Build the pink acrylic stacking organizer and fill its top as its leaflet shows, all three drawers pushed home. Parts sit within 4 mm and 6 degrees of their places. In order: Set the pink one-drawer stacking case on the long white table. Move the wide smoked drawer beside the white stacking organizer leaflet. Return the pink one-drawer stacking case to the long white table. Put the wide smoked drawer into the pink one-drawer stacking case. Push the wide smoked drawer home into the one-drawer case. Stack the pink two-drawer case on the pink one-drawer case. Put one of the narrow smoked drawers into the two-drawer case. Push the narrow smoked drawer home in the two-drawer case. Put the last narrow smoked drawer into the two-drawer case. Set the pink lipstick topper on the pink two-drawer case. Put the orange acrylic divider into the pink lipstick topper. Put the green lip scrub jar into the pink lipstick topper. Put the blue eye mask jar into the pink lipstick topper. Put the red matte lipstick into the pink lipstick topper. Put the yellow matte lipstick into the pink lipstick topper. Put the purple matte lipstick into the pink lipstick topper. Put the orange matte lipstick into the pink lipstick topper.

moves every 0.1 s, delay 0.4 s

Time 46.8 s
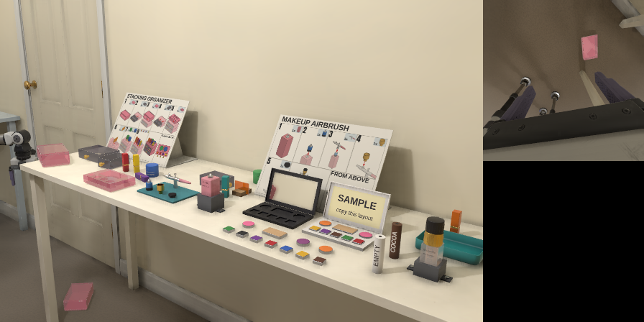C516 R241687806500600499599500515110e152640812

hold
hold
R505512499500500499500
R512526498
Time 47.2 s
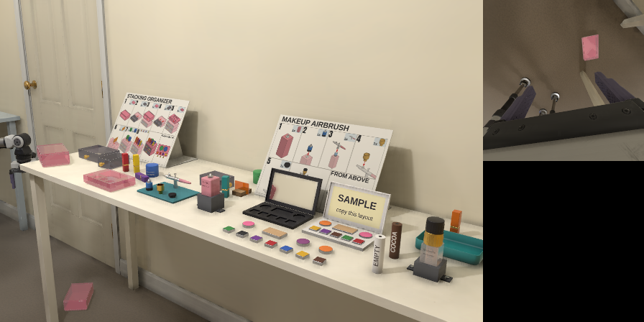C516 R241690806500600499599500515110e152644812

R518538498500501498500
R521544497500501497500
R522548497500500497500
R523549497501500497500
R523548497501500497500e518530504
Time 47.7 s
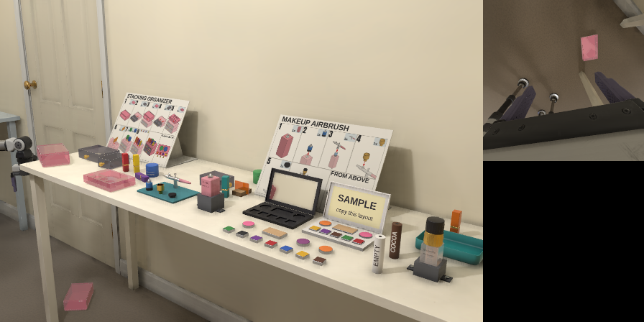C516 R244697805501600499599499515110e155649814

R523548497500500497500
R523549497500500497500
R523549497501501497500
R523549497501501497500
